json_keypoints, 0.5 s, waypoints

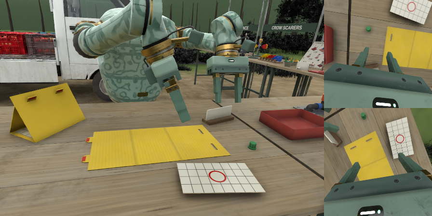R 738 -140 131, 19 38 -90, 90 -43 1, 110. L 702 48 117, 35 -11 -93, -33 -94 -1, 51. Base. Camera 1106 -389 294, -82 44 -36, 46 89 5
{"right": {"points": [714.6, -186.3, 239.9, 679.1, -112.2, 131.0, 796.2, -168.6, 132.0]}, "left": {"points": [660.1, 60.8, 228.6, 690.8, 14.0, 116.6, 714.2, 81.0, 117.5]}, "base": [0.0, 0.0, 0.000]}

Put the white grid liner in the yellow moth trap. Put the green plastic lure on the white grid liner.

{"right": {"points": [714.5, -186.4, 240.2, 678.9, -112.2, 131.3, 796.0, -168.6, 132.2]}, "left": {"points": [660.0, 60.7, 228.8, 690.6, 13.9, 116.9, 714.1, 80.9, 117.8]}, "base": [37.5, -1.6, 0.015]}
